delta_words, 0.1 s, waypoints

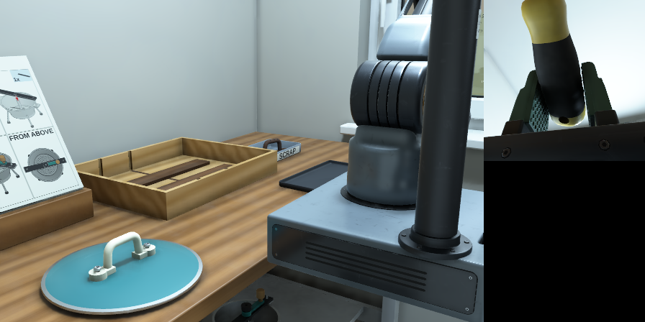R 321 192 1230, -87 -8 49, -49 0 -87, 34. Base. Camera 368, 0 25 97, 100 1 0

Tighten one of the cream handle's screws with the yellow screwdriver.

R left 1 down 4 away 1 tipnear 6 tipright 10 close 5 B500500500
